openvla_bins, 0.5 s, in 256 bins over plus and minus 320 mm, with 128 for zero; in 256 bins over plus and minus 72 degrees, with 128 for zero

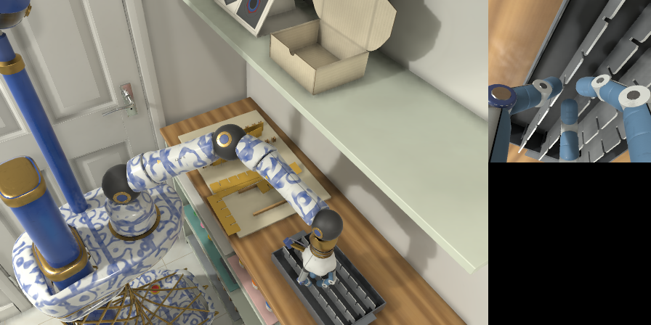R 196 328 1154, 0 72 70, 86 -35 37, 16, tips 0 -17 145, 14 8 145, -14 8 145. Base. Camera 1126, -1 -70 -72

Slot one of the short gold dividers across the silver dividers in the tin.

116 95 133 120 132 95 19 128 128 128 127 128 128 128 128 128 128 128 128
